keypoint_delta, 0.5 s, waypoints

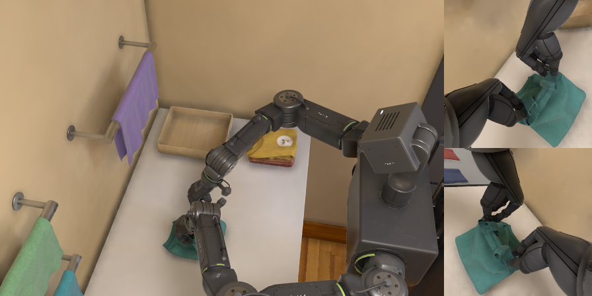R -56 1210 826, 20 98 -7, -97 19 -14, 0, tips 13 31 105, 18 44 106, 1 43 106, -11 38 102, -23 40 91. L -82 1211 736, 21 98 -3, 83 -19 -53, 0, tips 14 -31 105, 18 -43 106, 7 -43 105, -11 -38 102, -23 -40 92. Base. Camera 2121, 0 75 67, 100 0 0

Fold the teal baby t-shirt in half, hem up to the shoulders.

R464534507496502501505500503t504536480i497478489m503489494r500501500l500500500 L464535508501500500501500500t503467482i498519491m497510495r500499500l500500500 B500500500
